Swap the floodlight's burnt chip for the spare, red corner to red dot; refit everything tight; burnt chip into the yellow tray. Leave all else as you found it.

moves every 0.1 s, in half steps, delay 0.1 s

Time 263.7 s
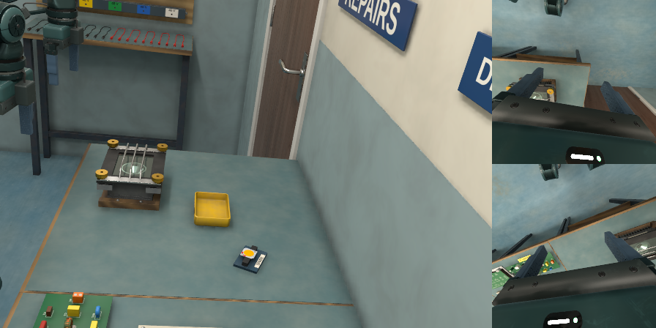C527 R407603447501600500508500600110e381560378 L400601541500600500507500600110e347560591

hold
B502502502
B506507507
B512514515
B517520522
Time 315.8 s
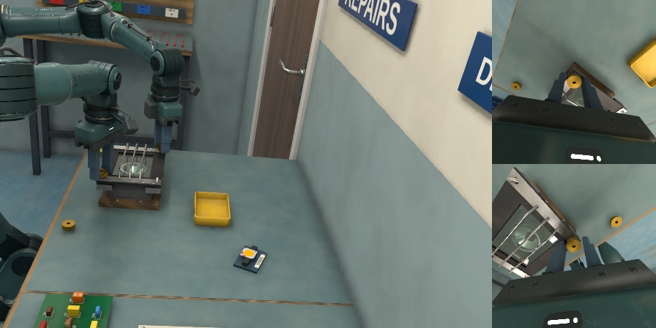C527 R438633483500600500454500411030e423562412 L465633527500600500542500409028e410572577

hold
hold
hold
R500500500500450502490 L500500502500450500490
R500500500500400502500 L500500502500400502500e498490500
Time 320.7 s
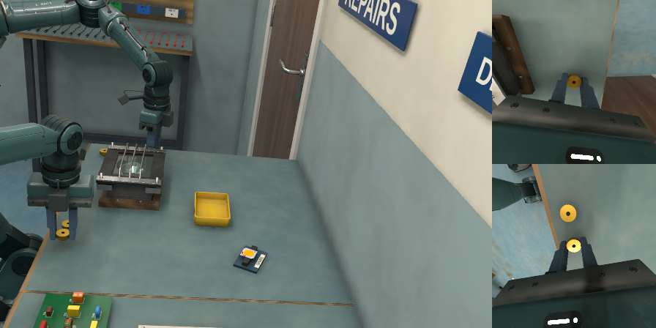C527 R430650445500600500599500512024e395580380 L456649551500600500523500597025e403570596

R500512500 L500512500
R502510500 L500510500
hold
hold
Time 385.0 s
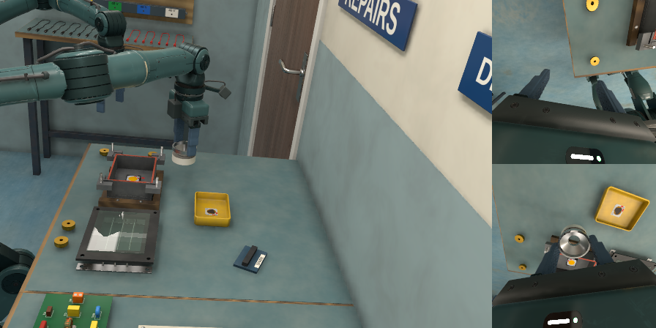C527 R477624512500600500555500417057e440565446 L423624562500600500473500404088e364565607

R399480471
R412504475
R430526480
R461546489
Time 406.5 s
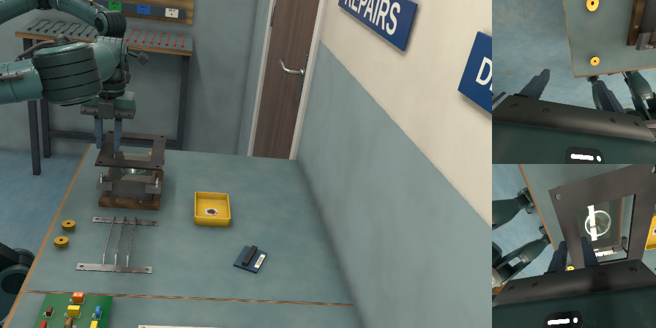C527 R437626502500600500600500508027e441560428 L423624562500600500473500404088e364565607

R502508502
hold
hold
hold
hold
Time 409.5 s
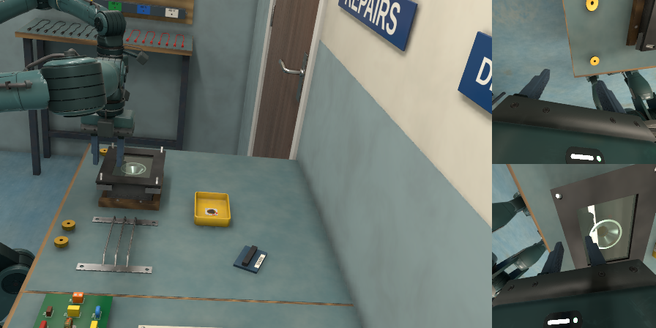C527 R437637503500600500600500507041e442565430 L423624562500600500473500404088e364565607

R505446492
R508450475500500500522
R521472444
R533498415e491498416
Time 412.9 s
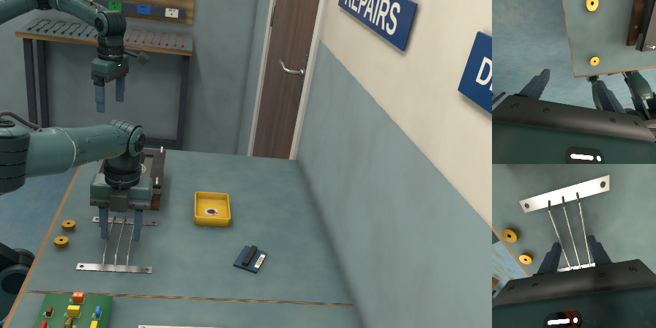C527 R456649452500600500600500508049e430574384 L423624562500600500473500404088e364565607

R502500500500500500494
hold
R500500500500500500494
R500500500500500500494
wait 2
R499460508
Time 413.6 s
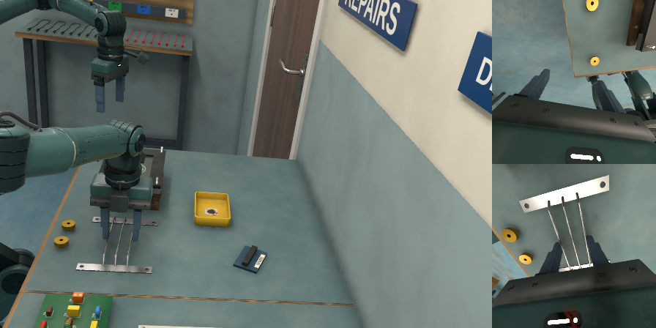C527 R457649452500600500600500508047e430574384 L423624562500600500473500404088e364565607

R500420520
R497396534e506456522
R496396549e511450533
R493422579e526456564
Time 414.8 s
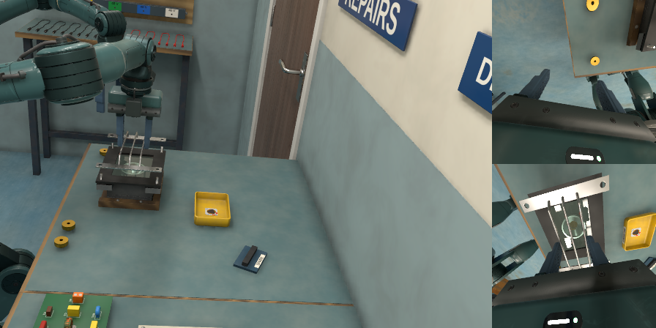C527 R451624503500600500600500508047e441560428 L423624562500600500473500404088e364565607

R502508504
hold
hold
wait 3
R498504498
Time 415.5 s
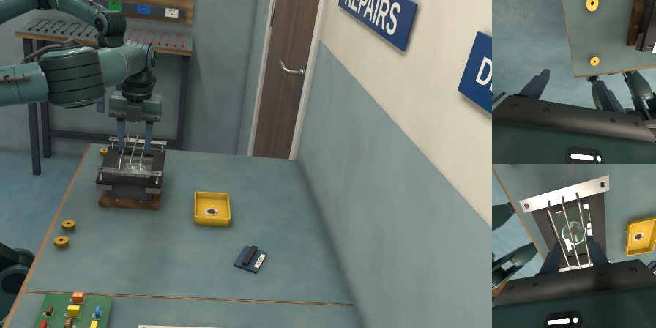C527 R451626504500600500600500507047e441562430 L423624562500600500473500404088e364565607

R498510498500498500500
R500512500
R500512500
R500508500
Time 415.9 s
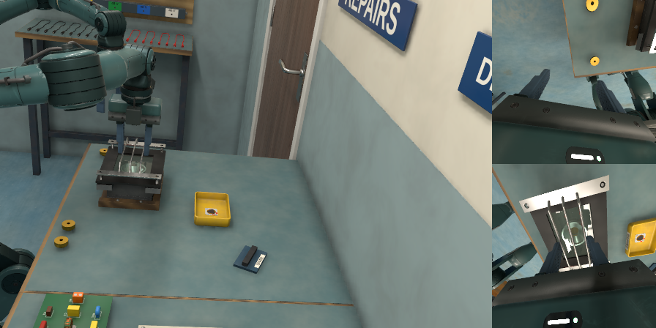C527 R451628504500600500600500508047e441563430 L423624562500600500473500404088e364565607

R500504500
hold
hold
hold
R500506500
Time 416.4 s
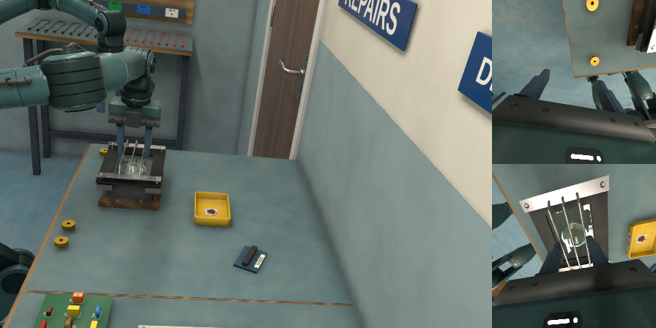C527 R451629504500600500600500508047e442563430 L423624562500600500473500404088e364565607

R500512500
R500514500
R500510500
hold
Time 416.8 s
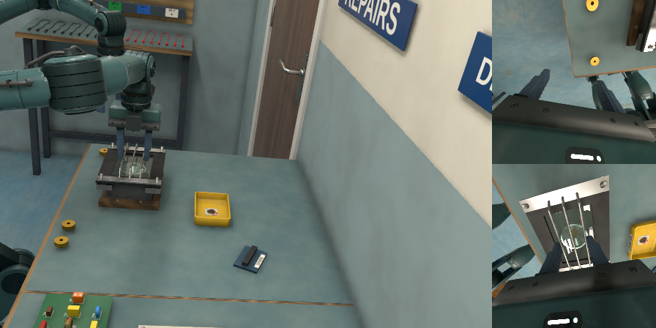C527 R451631504500600500600500508047e442564431 L423624562500600500473500404088e364565607

hold
R500504500500500500517
hold
hold
hold
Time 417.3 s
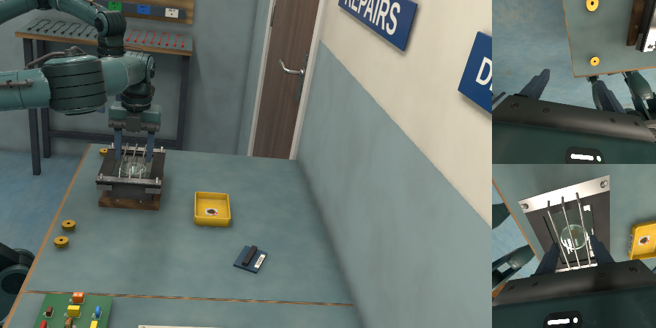C527 R451632504500600500600500508062e442565431 L423624562500600500473500404088e364565607

hold
hold
R500478500 L512508497500466500492
R498458496 L525516492500430500500e525492486
R492458477 L533522487500408502500e534490481
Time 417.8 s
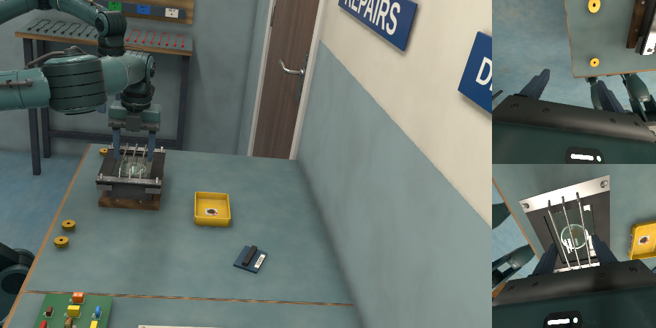C527 R451630504500600500600500508064e442564430 L424625562500600500483500402088e365565607

R484468453500498500494 L539522487500394502492e538496479
R476484432500494500500 L541524484500388500500e538500479
R471498418500494500494 L539526485500388500492e534498479
R468508410500494500500 L539526487500386500500e536502477
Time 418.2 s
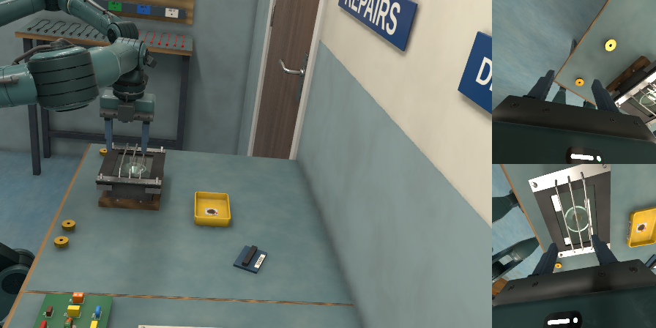C527 R448623495500600500599500510064e440560420 L433630559500600500556500417072e374564602

R466516407498494500500 L541524486500386500492e536502475
R466526407498494502494 L539524487498388500500e536500473
R466532409498494502500 L539524487498388500492e534502473
R466540413498494500500 L539526487500386502500e536506471
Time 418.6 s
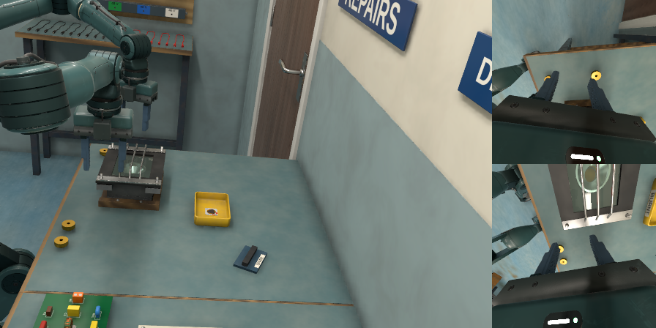C527 R440627475500600500599499515056e436562400 L441635556500600500599500489056e382564597

R469548416500494500494 L539526487500386502492e535506469
R471552420500494502500 L539526487500388500500e535506467
R471550424498494502494 L539524487500390500496e533506467
R476544434498494500500 L533520489500406500500e528506472
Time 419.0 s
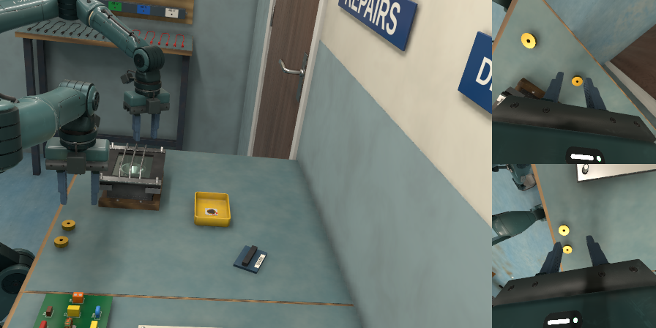C527 R433637456500600501598500519046e427569382 L450641553500600500573500568040e389565590

R482536449500496500496 L525516492500428500500e520506478
R490520473 L514508495500460500500
L504502498
R500500500 L500500500500498500500
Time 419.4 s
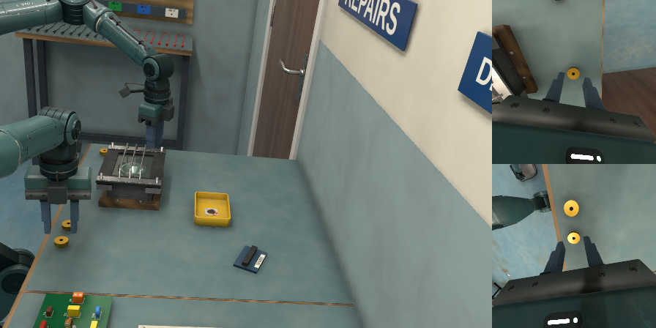C527 R429645445500600500597500522036e419574372 L456644551500600500527500596036e394566585

hold
hold
hold
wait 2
R498510502 L498512500
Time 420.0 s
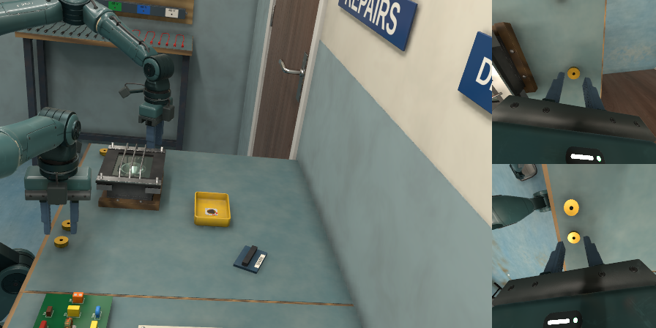C527 R429645445500600500597500522036e419574372 L456644551500600500526500597036e394566584

R498522502 L496524498
R498530502 L496532498
R500532500 L500532498
R500524500 L500522498
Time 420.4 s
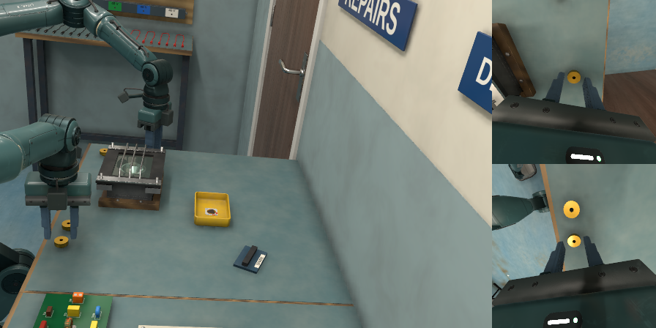C527 R429649445500600500597500522036e420575373 L455649551500600501526500597036e395569585

R500514500 L500512498
L500506500
hold
hold
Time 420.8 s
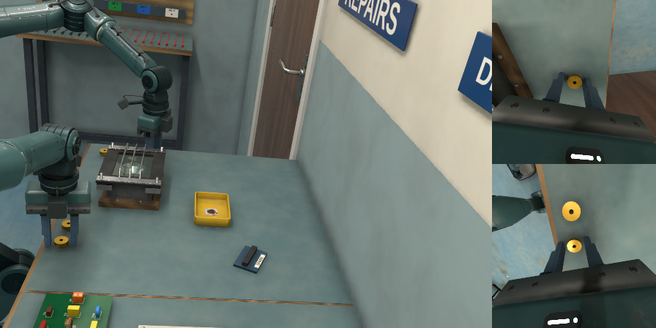C527 R429652445500600500597500522036e421576373 L456652551500600501526500597036e395571584

R500500500500500500481 L500498500500500500481
hold
hold
hold
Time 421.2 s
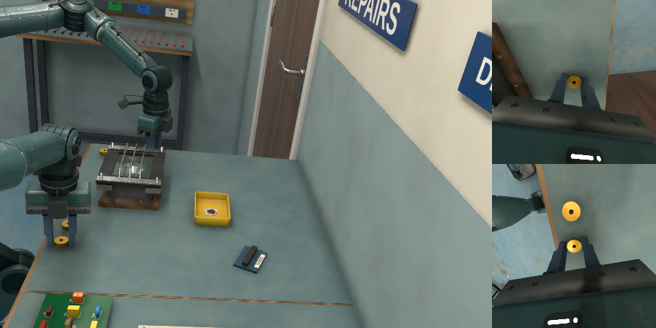C527 R429652445500600500597500522025e421576373 L456652551500600501526500597026e395571584

hold
hold
R503478514500474500490 L503482492500474500490
R506456528500444500500 L507462483500444500500e503472488
R509446539500418500500e525466534 L510442475500420500500e506458479
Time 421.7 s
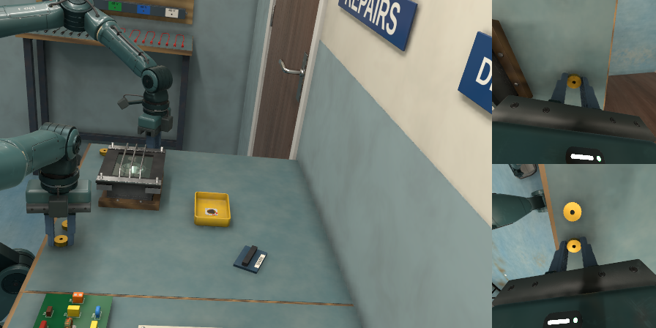C527 R429651446500600500595500530024e422576374 L456651550500600500518500598025e395570584

R512446549502398500500e530464544 L512432471500404502500e506454473
R515448553502392500500e530468546 L513428469500398502500e505454469
R513450553500390502500e528472548 L513430469500394502500e505456467
R513450553500390502500e526474548 L513438467500394500500e505458465
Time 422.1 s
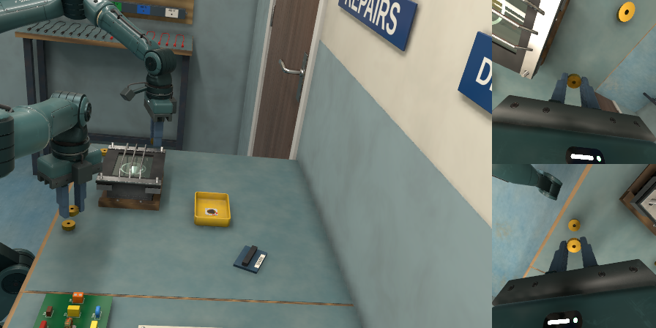C527 R432639456500600500552500585024e428568383 L458636544500600501452499588025e397560578

R513452553502390500500e522478548 L513450467500394500500e505464463
R513456553502390500500e522482548 L513464467500394500500e509472461
R513462553500390500500e522486550 L513476467500394502500e511478461
R515470553500390500500e520492550 L513482469500396502500e511492469
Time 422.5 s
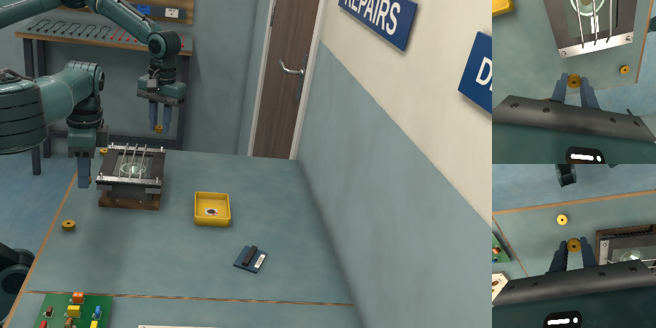C527 R434628468500600500471500596024e433563394 L461625536500600500403500525025e398552570

R512476551502390502500e518498549 L513488469500396500500e512498473
R512486551502394502500e518502547 L511496469500400500500e509496469
R512498545502406500500 L510506473500412500500e509496469
R506524528500440500500 L507528483500446500500e510508481
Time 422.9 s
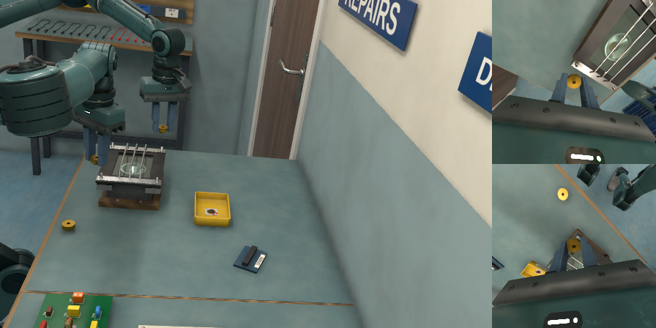C527 R437622480500600500410500543024e438562405 L464622529500600500414500449025e400550563

R501542510500476498500 L501542494500480500500e509516493
R500534500 L500532500
hold
hold
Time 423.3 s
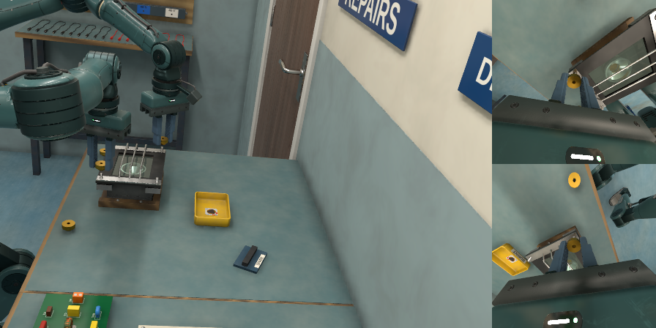C527 R438629483500600500401500517024e440566409 L465629527500600500429500430025e402553560

L500500500500500500500
L500500500
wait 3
R500506500 L500502498
R500512500 L500508498
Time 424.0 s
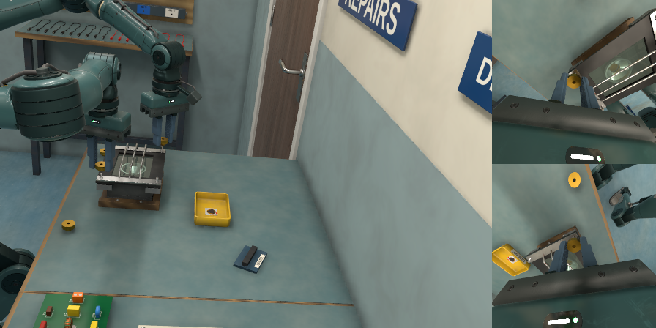C527 R438629483500600500402501517024e440566409 L465629527500600500429500430025e402553560

R500514500 L500512498
R500512500 L498512498
R500510500 L498510498
R500510500 L500510500
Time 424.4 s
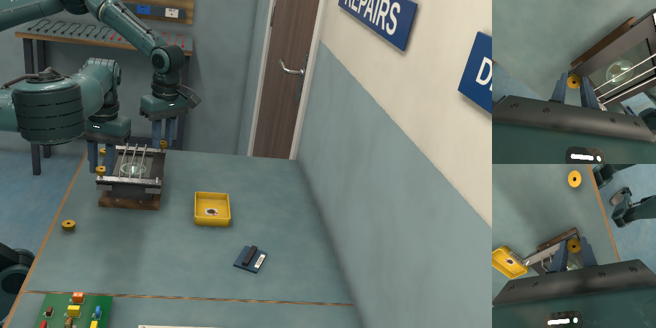C527 R438632483500600500402500517024e440568409 L465631527500600500429500430025e403554560

R500508502 L500510500
R500508502 L500508500
hold
hold
R500506502500548500500 L500504500498548500500
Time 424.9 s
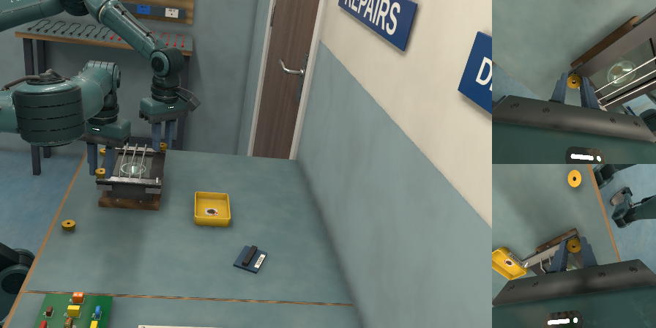C527 R438633483500600499402501517024e440568409 L465632527500600501429500430025e403555560

R500506502500598500500 L500504500498598500500e501516514
R500504502500616500500 L500502500498616498500
R500504502500618500500e498488502 L500502500498618498500
R500504500500618500500 L500502500500616498500
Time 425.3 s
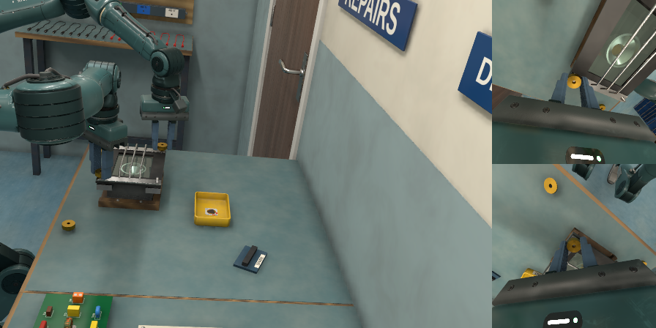C527 R438633483500600500427500569024e440567409 L465633527500600500402500480025e403557563

R500504500500618498500 L500502500500616498500e503514508
R500504500498618500500 L500502500500618498500
R500504500498618500500e499488506 L500502500500616498500
R500504500498616500500 L500500500498614498500
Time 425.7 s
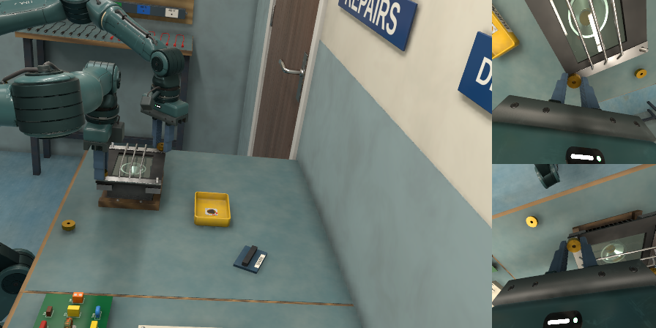C527 R438633483500600500518500598024e439564409 L465633527500600501430499572025e404562565

R500504500498616500500 L500500500498616498500e503514508
R500504500498618500500 L502500500498616498500
R500502500498618500500e497484506 L502500500498616498500e501514508
R500502500496618500500 L502500500498616498500
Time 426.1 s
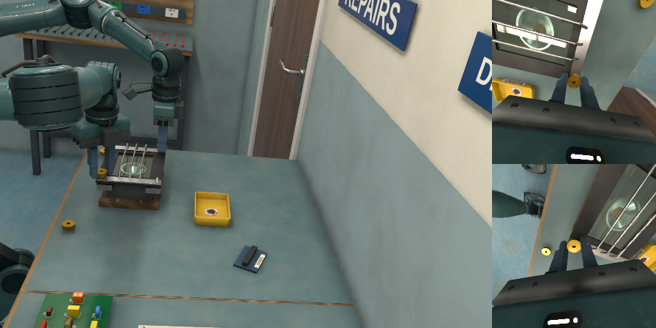C527 R438633483500600501582499558024e439563410 L465633527500600501500499600025e404565567

R500502500496618500500 L502500500498616498500e499514508
R500502500498616500500 L502498502498616498500
R500502500500616500500e496484504 L502498502498616498500e499510506
R500502500498616500500 L502498502498616498500
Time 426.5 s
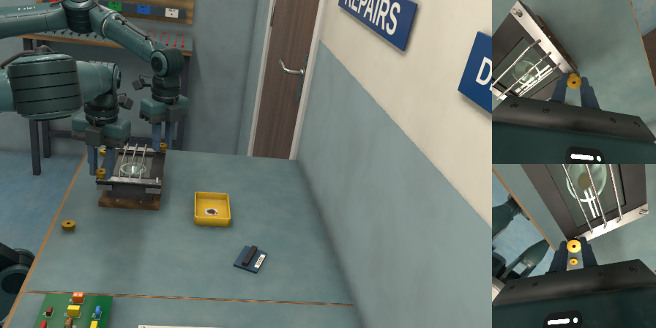C527 R438633483500600500593500463024e438558411 L465633527500600501584500554025e404568568

R500502500498616500500 L502498502498616498500e500508504
R500502500498616500500 L502498502500616498500
R500502500498616500500e495478506 L502498502500616498500
R500500500498616498500 L502498502500616496500
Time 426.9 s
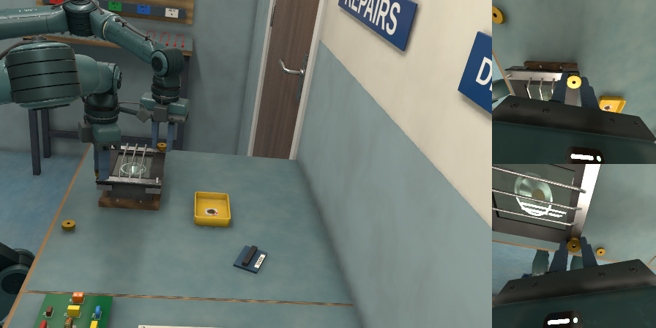C527 R438633483500600500540500408024e437556412 L465633527499600500598501479025e404570569

R500500500498616498500 L502498502500616496500e498504504
R500500500498616500500 L502498502500616496500
R500500500498618500500e491476513 L502496502498616496500
R500500500498616500500 L502496502498616496500
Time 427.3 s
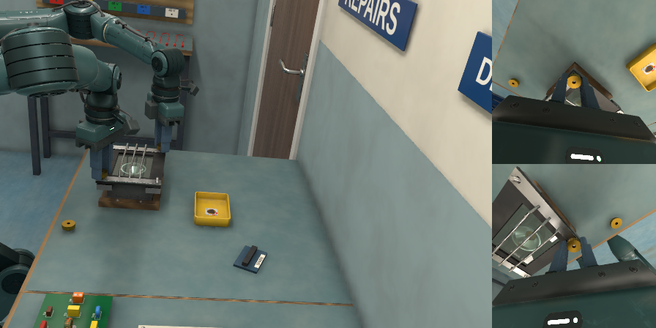C527 R438633483500600501455501411024e436552413 L465633527499600501546501411025e404572569

R500500500496608500510 L502496502498608496510e500504504
R500500500496566500508 L502496502498566498508
R500500500498524500500 L502500500498524498500
L500502498
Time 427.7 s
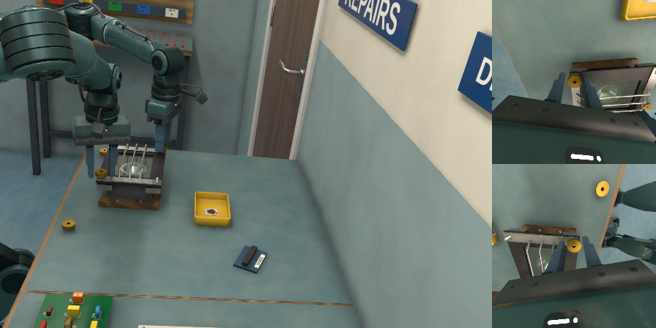C527 R438633483500600500406500465032e434547416 L465633527500600500475500403033e404573570

R500500500500492500500 L500500500500492500500
R500500500500450500500 L500500500500450502500
R500500500500406500500 L500500500500406502500e498488498
R500500500502388502500 L500502498500388502500
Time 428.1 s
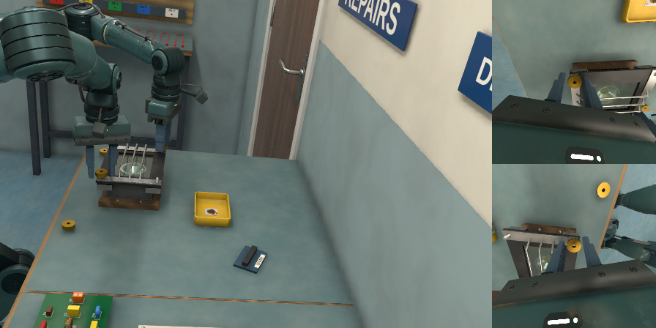C527 R438633483500600500418500442032e435549415 L465633527500600500500500400033e404572570

R500500500502384502500 L498500498500386502500
R500500500500384500500e507518493 L500500500500384502500e500490498
R500500500500384500500 L500500502500384502500
R500500500502384500500 L500500500500384502500
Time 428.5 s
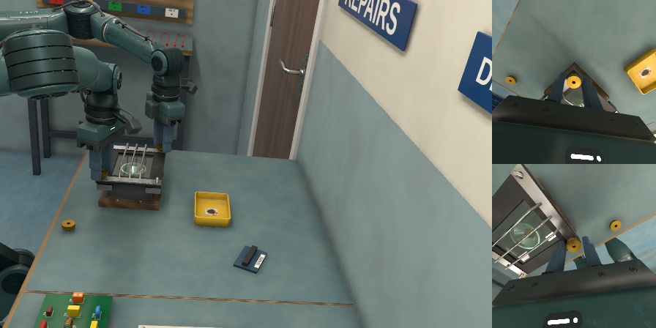C527 R438633483500600500492500400032e437554413 L465633527500600500577500436033e404571569

R500500500502384502500e503516494 L500502500500384502500e500488496
R500500500500384500500 L500500498500382502500
R500500500500384500500 L498498498500384502500
R500500500502384502500 L500500500500386502500e500488496
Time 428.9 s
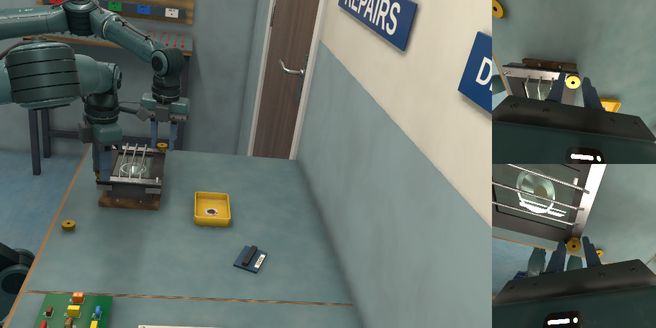C527 R438633483500600500564500423032e438557412 L465633527500600500600500509033e404569569

R500500500502384502500 L500502502500384502500
R500500500500384500500e504510498 L500500500500384502500e499486494
R500500502502384500500 L500500500500384502500
R500500500502384500500 L500500500500384502500e499488494
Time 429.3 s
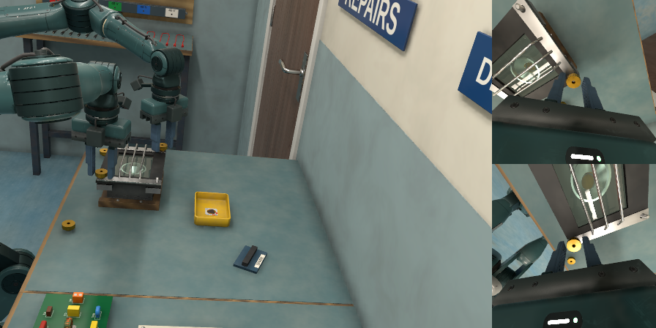C527 R438633483500600500600500501032e439560411 L465633527500600500557500582033e404566568

R500502498500384500500 L500502500500384502500
R500500500500384502500e502510500 L500500500500384502500e499484492
R500500500500384502500 L500500500500384502500
R500500500502384500500 L500500500500382502500e497482492
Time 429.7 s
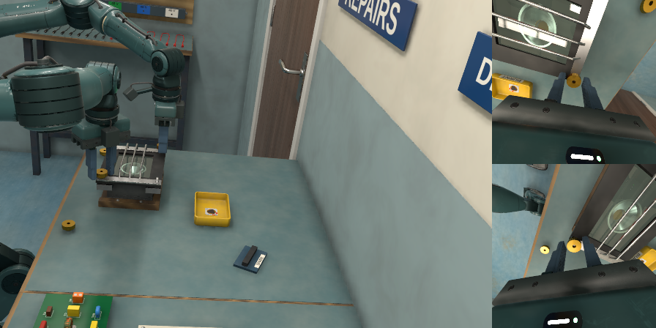C527 R438633483500600500563500578032e439563410 L465633527500600500473500596033e404564566

R500500500502384500500 L500500500500384502500
R500500500500384500500e502508500 L498500500500386502500
R500500500500384500500 L500500500500384502500
R500500500500384502500 L500500500502384502500e499480486
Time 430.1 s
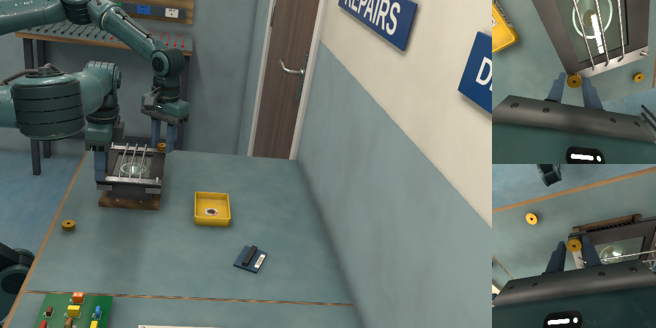C527 R438633483500600500479500598032e440566409 L465633527500600500408500539033e403560565

R500500500500390502485 L500500498502392502485
R500500500500432500500 L500500500500432500500
L498500500500476500500
R500500500500496500500
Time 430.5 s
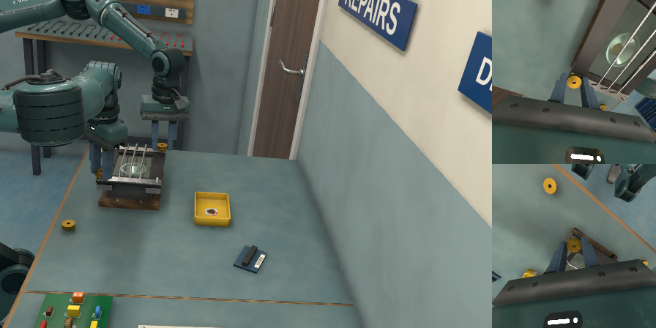C527 R438633483500600500419500559025e440568409 L465633527500600500405500468026e403557563

R500500500500508500500 L500500500500508500500
R500500500500550500500e498490500 L500500500500550500500
R500500500500594500490 L500500500500594498490e501512508
R500500500500612498500 L500500500500612498500
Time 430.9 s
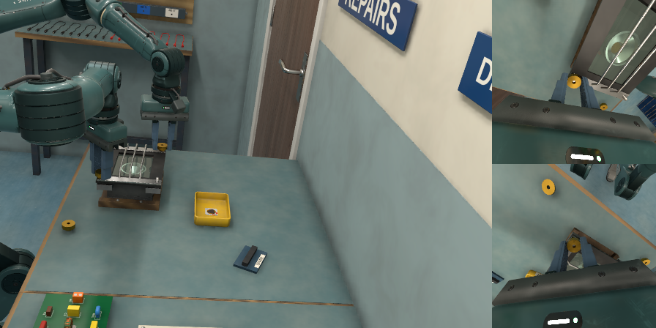C527 R438633483500600500429500570024e440567409 L465633527500600500402500482025e403558563

R500500500498614498500 L500500500498616498500e501516512
R500500500498616500500 L500500500498616498500
R500500500498616500500e498486504 L500500500498616498500
R500500500498616500500 L502500500498616498500
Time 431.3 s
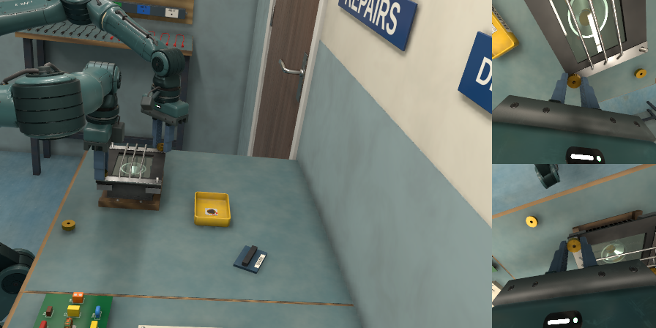C527 R438633483500600501507499600024e440566409 L465633527499600501423499564025e404562565

R500500500498616500500 L502500500498614496500e499512510
R500500500498616500500 L502498502498614496500
R500502500496616500500e497482508 L502498502498616498500e501512508
R500500500496616500500 L502498502498616498500
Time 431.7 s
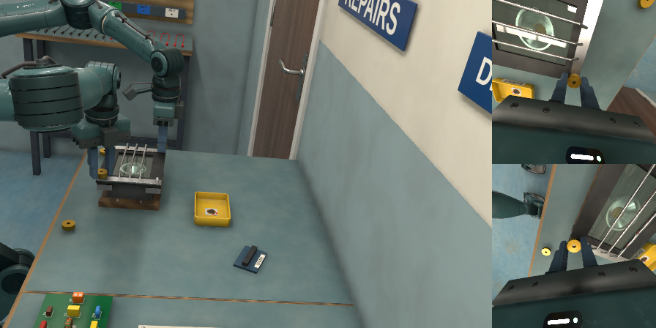C527 R438633484500600501582499557024e439563409 L465633527500600501500499600025e404565567

R500500498498616500500 L502498502498616498500e499512508
R500500498498616500500 L502498502498616498500
R500500498498616500500 L502498502498616498500e499508506
R500500500498618500500 L502498502500616498500
